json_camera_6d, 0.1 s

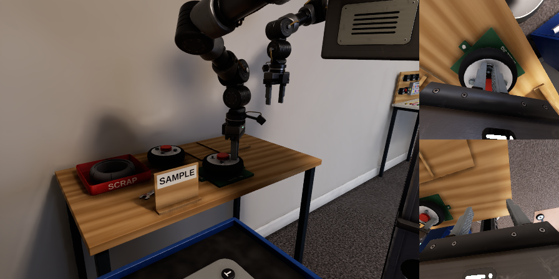R 278 -165 1145, -1 95 30, 80 -17 57, 70. L 88 57 947, -1 95 30, -30 29 -91, 13. Base. Camera 1255, 1 -95 -30
{"right": {"position": [0.278, -0.165, 1.145], "rotation": [-0.595, -0.251, 0.764, 0.804, -0.173, 0.569], "gripper": 0.070}, "left": {"position": [0.088, 0.057, 0.947], "rotation": [0.952, 0.104, -0.287, -0.305, 0.285, -0.909], "gripper": 0.013}, "base": [0.000, 0.000, 0.000]}

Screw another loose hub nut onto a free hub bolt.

{"right": {"position": [0.278, -0.165, 1.145], "rotation": [-0.596, -0.250, 0.763, 0.803, -0.173, 0.570], "gripper": 0.070}, "left": {"position": [0.088, 0.056, 0.947], "rotation": [0.814, 0.186, -0.550, -0.580, 0.241, -0.778], "gripper": 0.028}, "base": [0.000, 0.000, 0.000]}
